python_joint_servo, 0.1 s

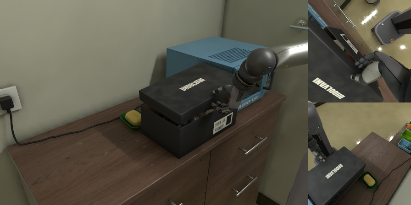R joints 148 60 53 135 91 72 70, 443 -152 1004, 92 1 -39, -39 0 -92, 26, tips 12 18 104, 20 56 106, 5 59 106, -10 50 101. Torso joints 681. Camera 27 470 1375, 67 -58 -47, -66 -76 -1
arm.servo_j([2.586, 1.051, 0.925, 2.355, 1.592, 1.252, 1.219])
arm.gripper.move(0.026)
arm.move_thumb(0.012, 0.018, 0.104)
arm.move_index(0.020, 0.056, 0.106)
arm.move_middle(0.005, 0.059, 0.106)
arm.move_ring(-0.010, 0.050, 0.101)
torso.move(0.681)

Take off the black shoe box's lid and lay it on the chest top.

arm.servo_j([2.586, 1.050, 0.925, 2.357, 1.588, 1.252, 1.224])
arm.gripper.move(0.011)
arm.move_thumb(0.017, 0.056, 0.087)
arm.move_index(0.016, 0.031, 0.095)
arm.move_middle(0.004, 0.042, 0.099)
arm.move_ring(-0.010, 0.048, 0.101)
